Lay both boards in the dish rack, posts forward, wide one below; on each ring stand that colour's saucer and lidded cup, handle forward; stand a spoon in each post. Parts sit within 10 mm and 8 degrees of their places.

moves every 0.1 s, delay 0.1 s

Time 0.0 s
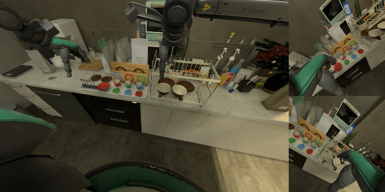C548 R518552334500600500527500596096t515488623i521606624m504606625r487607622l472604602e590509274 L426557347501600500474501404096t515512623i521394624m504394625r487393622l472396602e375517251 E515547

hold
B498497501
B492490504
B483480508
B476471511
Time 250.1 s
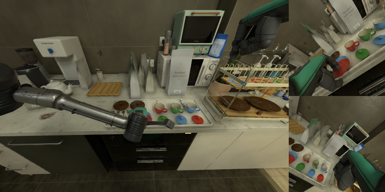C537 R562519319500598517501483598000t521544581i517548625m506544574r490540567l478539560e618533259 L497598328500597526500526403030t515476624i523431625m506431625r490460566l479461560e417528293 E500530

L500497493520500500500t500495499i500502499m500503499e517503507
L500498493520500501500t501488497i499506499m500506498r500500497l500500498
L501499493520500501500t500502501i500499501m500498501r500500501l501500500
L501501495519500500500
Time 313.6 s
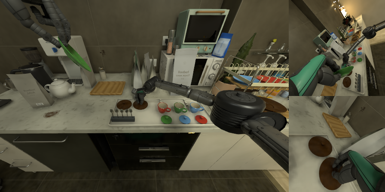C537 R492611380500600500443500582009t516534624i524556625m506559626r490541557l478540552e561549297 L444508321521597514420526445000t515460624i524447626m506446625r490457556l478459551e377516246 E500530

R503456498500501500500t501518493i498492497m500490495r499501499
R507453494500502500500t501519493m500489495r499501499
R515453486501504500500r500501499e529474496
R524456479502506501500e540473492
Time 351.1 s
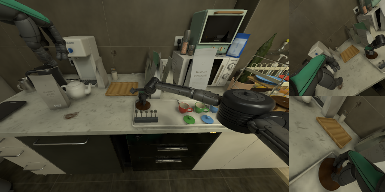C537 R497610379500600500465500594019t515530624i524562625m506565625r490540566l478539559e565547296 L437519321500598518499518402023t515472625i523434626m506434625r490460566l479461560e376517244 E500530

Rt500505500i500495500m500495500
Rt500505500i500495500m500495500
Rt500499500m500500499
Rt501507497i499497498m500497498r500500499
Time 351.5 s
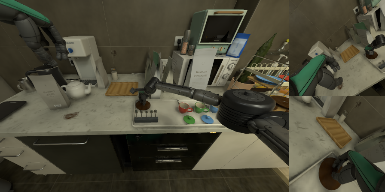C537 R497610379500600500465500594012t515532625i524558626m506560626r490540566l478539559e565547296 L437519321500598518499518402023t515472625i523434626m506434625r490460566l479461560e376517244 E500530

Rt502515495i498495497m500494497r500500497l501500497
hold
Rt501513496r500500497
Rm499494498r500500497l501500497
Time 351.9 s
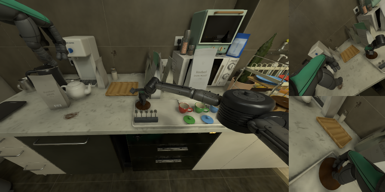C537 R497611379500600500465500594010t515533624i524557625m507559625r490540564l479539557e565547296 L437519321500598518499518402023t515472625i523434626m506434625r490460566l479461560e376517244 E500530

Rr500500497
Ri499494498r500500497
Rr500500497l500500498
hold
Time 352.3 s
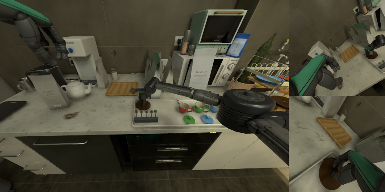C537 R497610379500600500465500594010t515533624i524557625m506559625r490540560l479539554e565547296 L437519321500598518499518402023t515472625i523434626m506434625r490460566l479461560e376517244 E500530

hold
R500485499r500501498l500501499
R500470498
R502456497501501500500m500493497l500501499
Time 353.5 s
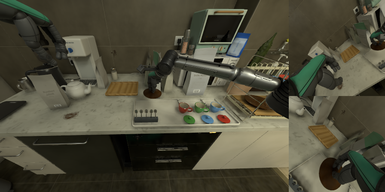C537 R512574364500600505474495596009t515534624i523557625m506560625r490543556l478542551e587531289 L437519321500598518499518402023t515472625i523434626m506434625r490460566l479461560e376516244 E500530

R532462470501505500500e532485476
R532462471501505500500e531485474
R532463470502505501500
R532461471502505500500
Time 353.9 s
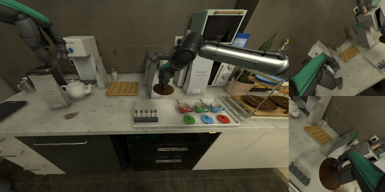C537 R525559353500600508481492598009t515534624i523557625m506560625r490543555l478542551e600526280 L437519321500598517499517402023t515472625i523434626m506434625r490460566l479461560e376517244 E500530

R532462471501505500500
R531462471501505500500
R531462471502505500500
R531462470502505500500
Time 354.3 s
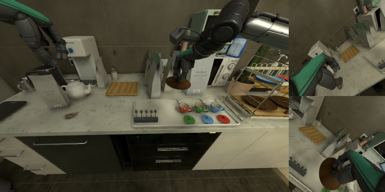C537 R537544341500599511488489599009t515534624i523557625m506560625r490543555l478542551e609522269 L437519321500598517499517402023t515472625i523434626m506434625r490460566l479461560e376517244 E500530

R532461470502505501500
R532461471501505501500e515494472
R532462471501504500500
R531462471502504500500
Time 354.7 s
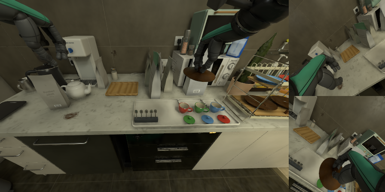C537 R550529330499599515495485599009t515534624i523557625m506560625r490543555l478542551e616521258 L437519321500598517499517402023t515472625i523434626m506434625r490460566l479461560e376516244 E500530

R529464472502505500500
R524470478501504500500
R518478484500503500500
R510488492
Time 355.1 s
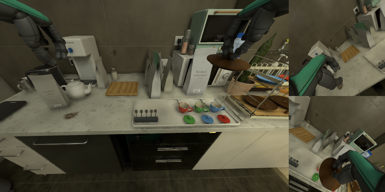C537 R561515319500598517501483598009t515534624i523557625m506560625r490543555l478542551e620520249 L437518321500598518499518402023t515472625i523434626m506434625r490460566l479461560e376516244 E500530

R503495497
R500499500500500500500m499490495
hold
hold
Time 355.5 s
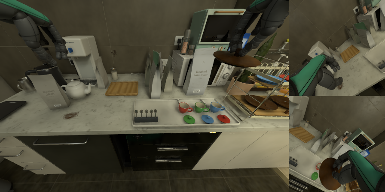C537 R562514318500598517502483598009t515534624i523557625m506559625r490543555l478542551e620520248 L437519321500598518499518402023t515472625i523434626m506434625r490460566l479461560e376516244 E500530

B500499500
B500496500
B500492500
B500488500
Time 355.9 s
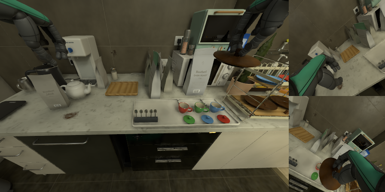C537 R562514318501598517501483598009t515534624i523557625m506559625r490543555l478542551e621520248 L437519321500598518499518402023t515472625i523434626m506434625r490460566l479461560e376516244 E500530

B501484500
B501479500
B501475500
B500471500
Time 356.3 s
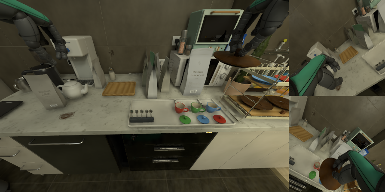C537 R562514318500598517502483598009t515534624i523557625m506559625r490543555l478542551e619520248 L437519321500598518499518402023t515472625i523434626m506434625r490460566l479461560e375516244 E500530

B501467500
B501463500
B501460500
B501456500
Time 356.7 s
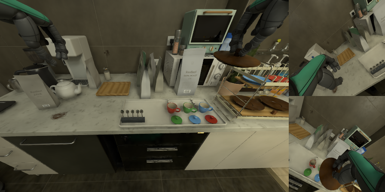C537 R562514318500598517502483598009t515534624i523557625m506559625r490543555l478542551e619520248 L437519321500598518499518402023t515472625i523434626m506434625r490460566l479461560e374516244 E500530

B501453500
B502449500
B502447500
B502443500
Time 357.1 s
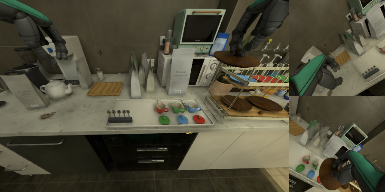C537 R562514318500598517502483598009t515534624i523557625m506559625r490543555l478542551e618520248 L437519321500598518499518402023t515472625i523434626m506434625r490460566l479461560e373516244 E500530

B501441499
B501439499
R501499499t500516495i499493498 B502437500
B502435500
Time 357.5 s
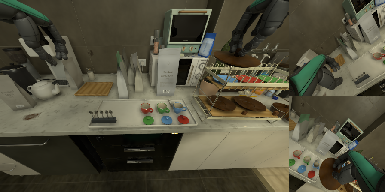C537 R562514318500598517502483598009t515534624i523557625m506559625r490543555l478542551e617520248 L437518321500598518499518402023t515472625i523434626m506434625r490460566l479461560e373516244 E500530

B502433500
B502432500
B502431500
B502430500
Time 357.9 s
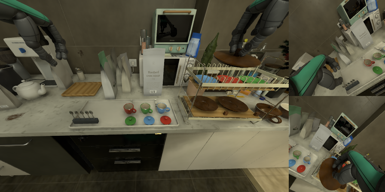C537 R562514318500598517502483598009t514534624i524556625m506559625r490543555l478542551e620520248 L437519321500598518499518402023t515472625i523434626m506434625r490460566l479461560e376516244 E500530

B501429499
B502429500
B502429500
B502430500
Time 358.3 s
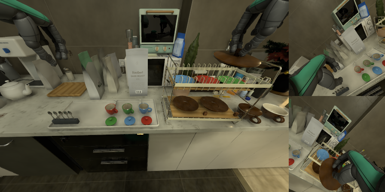C537 R562514318500598517502483598009t514534624i524556625m506559625r490543555l478542551e620520248 L437518321500598518499518402023t515472625i523434626m506434625r490460566l479461560e376516244 E500530

B502430500
B502431500
B502431500
B501433499
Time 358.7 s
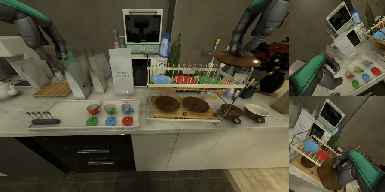C537 R562514318500598517502483598009t514534624i524556625m506559625r490543555l478542551e617520248 L437518321500598518499518402023t515472625i523434626m506434625r490460566l479461560e372516244 E500530

B502434499
B502436500
B502438500
B501441500
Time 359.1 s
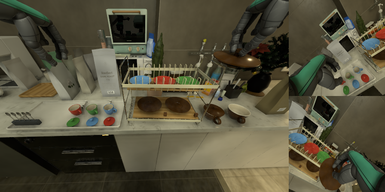C537 R562514318500598517502483598009t514534624i524556625m506559625r490543555l478542551e617520248 L437518321500598518499518402023t515472625i523434626m506434625r490460566l479461560e372516244 E500530

B501444500
B502446500
B502449500
B501452500
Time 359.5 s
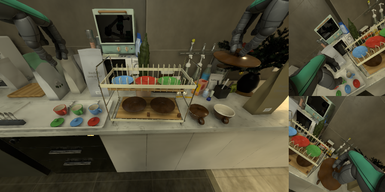C537 R562514318500598517502483598009t514534624i524556625m506559625r490543555l478542551e618520248 L437518321500598518499518402023t515472625i523434626m506434625r490460566l479461560e373516244 E500530

B501455500
B501459500
B501463500
B501467500
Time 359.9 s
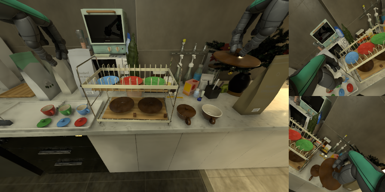C537 R562514318500598517502483598009t514534624i524556625m506559625r490543555l478542551e618520248 L437518321500598518499518402023t515472625i523434626m506434625r490460566l479461560e373516244 E500530

Rt502516494 B501470500
B501474500
B500478500
B500482499
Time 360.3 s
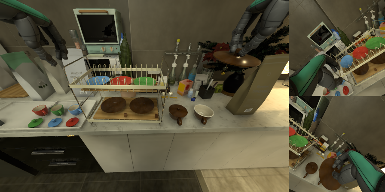C537 R562514318500598517502483598009t515534624i524556625m506559625r490543555l478542551e619520248 L437518321500598518499518402023t515472625i523434626m506434625r490460566l479461560e374516244 E500530

B500487500
B501492500
B501496500
hold
